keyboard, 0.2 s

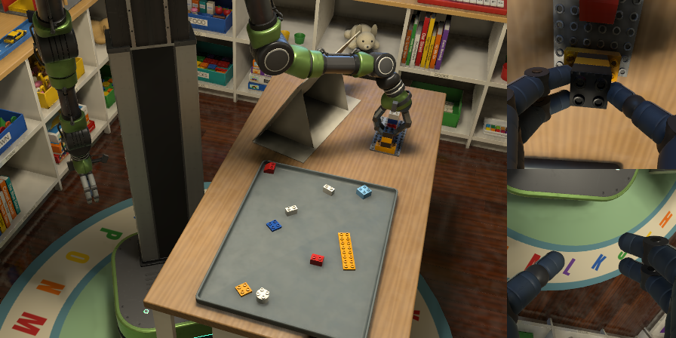R -521 1363 1438, 17 92 -35, 39 -39 -83, 45, tips 0 -32 145, 12 30 147, -12 30 147. L 440 1124 1497, -1 100 4, 94 3 -34, 25, tips 0 20 143, 12 -22 146, -12 -22 146. Base. Camera 1989, 1 65 76, 100 -1 0

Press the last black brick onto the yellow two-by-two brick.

R> d1 L> d1 r3 x13 thumb 0 20 9 index 0 -18 6 middle 0 -18 6
